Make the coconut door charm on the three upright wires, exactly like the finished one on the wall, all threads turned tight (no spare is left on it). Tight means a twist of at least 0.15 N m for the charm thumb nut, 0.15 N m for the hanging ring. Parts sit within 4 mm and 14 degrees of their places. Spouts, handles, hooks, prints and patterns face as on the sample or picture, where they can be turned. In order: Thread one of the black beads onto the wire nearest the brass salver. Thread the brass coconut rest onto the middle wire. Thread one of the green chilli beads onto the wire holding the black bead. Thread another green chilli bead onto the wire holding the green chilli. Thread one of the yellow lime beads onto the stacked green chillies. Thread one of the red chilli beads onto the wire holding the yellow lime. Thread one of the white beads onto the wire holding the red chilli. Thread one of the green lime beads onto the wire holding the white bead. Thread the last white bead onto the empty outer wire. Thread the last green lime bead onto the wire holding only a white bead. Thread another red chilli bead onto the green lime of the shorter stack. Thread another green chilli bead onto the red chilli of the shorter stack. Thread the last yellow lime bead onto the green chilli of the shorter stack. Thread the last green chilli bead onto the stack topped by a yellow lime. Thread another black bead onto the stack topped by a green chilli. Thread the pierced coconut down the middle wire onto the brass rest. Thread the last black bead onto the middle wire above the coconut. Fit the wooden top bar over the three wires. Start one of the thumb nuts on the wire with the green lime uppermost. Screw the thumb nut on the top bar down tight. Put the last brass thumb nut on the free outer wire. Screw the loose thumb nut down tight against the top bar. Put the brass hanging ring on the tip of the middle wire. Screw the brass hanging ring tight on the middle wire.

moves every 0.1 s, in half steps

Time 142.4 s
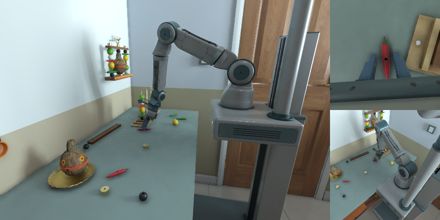C517 R469606504459591493484500599032e507470480

hold
R500500500
hold
R500500500500500500476
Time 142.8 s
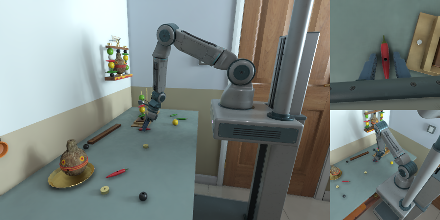C517 R469607504459591493484500599032e507471480

hold
hold
hold
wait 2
R500476500
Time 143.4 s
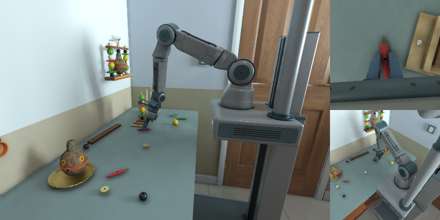C517 R469607504459591493484500599015e507471480

R503448503500502500500
R516418520500512500500
R531402541498524501500
R545394560498534501500
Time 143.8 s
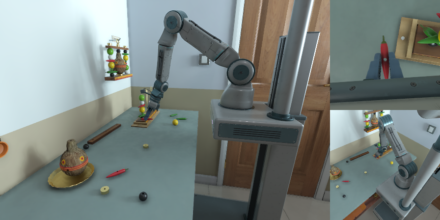C517 R473589510458591498496500600015e516457481

R552396570500540500500
R551398574499542498500
R547400580499544498500
R540404590500546500500
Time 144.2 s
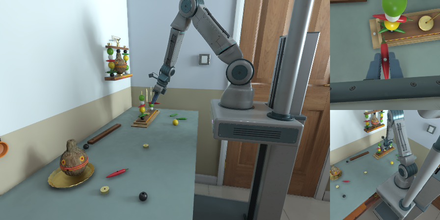C517 R484567527460591511528500596015e533440482

R527410598500546500500
R512420609500546500500
R499430617501546498500
R489442622501546498500
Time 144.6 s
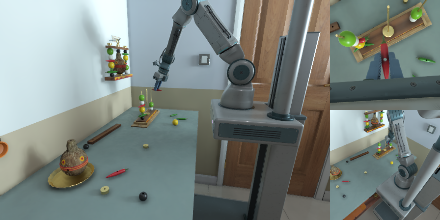C517 R486550550466591524558500581015e535437477

R477452626500546500500
R469464628500546500500
R465474627502546499500
R459494621502544501500
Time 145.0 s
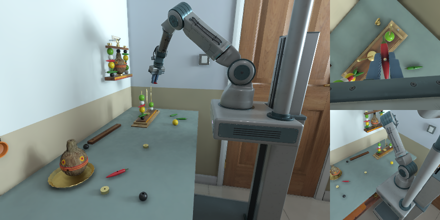C517 R479543578477591534582499558015e520451480

R456514611501538502500
R466528581501528502500
R481530547501516502500
R491518519501508502500
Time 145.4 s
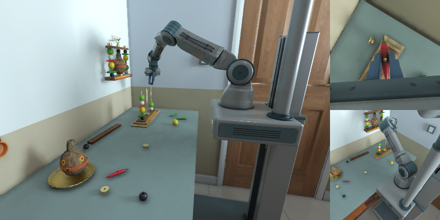C517 R473548593483591538591499542015e512469490

R497508505
hold
hold
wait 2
R500502500
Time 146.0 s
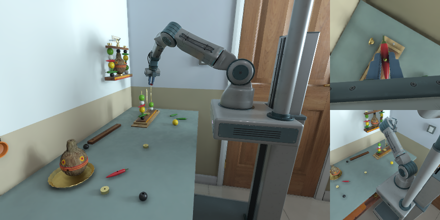C517 R473548593483591538591500542015e511470491

R500506500
R500510500
R502510499
R502510499
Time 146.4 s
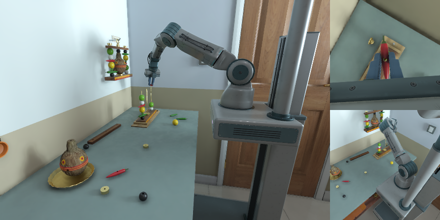C517 R473550593483591538591500542015e511471491

R500510500
R500508500502500499500
hold
hold
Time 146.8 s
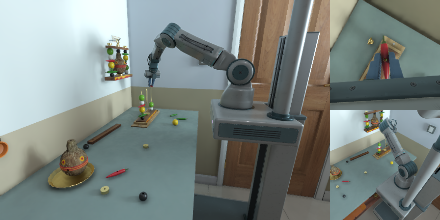C517 R473552593483591539591499542015e511471491

hold
R501520502500504500500
R500544500500510500500
R500572500500518500500
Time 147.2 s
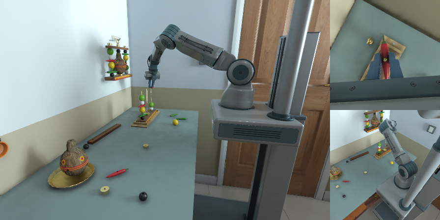C517 R473556593484591539592499539015e509474491

R502588499500522500500
R500596500500524500500
R502592499500522500500
R500574500500518500500
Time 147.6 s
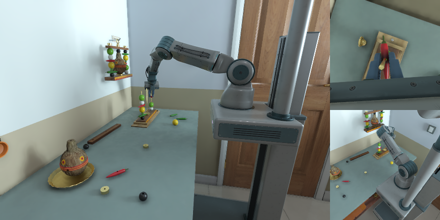C517 R473576593491591541597499522015e504488492

R500552500500512500500
R500526500500506500500
hold
hold
hold
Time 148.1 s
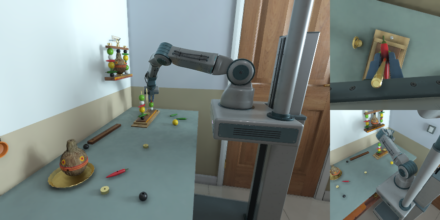C517 R473583593494591541599499517015e503494492

hold
R502500499500500500515
hold
R500500500
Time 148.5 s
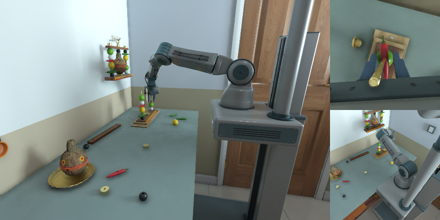C517 R473583593494591541599499517030e503494492

hold
hold
hold
R502480491
R504456480500500500503
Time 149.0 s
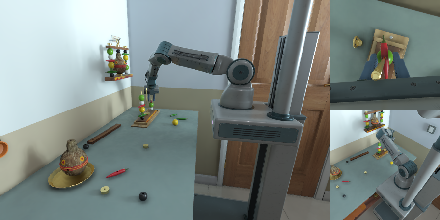C517 R474580592494591541599499517030e503492491

R507424467500502500500
R519414459500508500500
R554450463500528500500
R589502471500550500500
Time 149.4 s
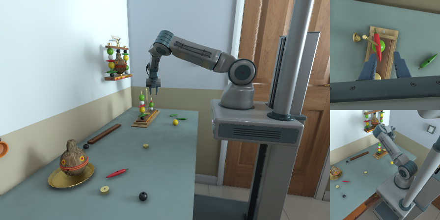C517 R482567584499591542600500503033e503481481

R605544481500560500500
R604562486499564498500
R602572486499564498500
R597578488500564500500
